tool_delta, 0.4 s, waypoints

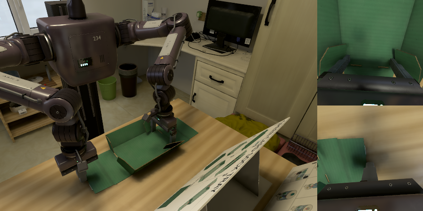R -235 577 417, 0 100 -1, -78 -1 -63, 0. L 33 581 629, 1 100 0, -63 0 78, 110. Base. Camera 1395, 2 56 83, 100 -3 0

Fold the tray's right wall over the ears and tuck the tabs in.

R501503509499500500501 L502499510500501500501 B500500500
